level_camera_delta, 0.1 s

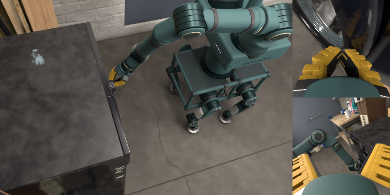R 6 574 942, 3 7 -100, -97 25 -1, 87. L -58 1076 669, -55 80 -24, -80 -43 41, 0. Camera 1714, 7 87 48, 100 -8 0

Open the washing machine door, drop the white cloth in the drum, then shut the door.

R499500500 L490500496500500500500
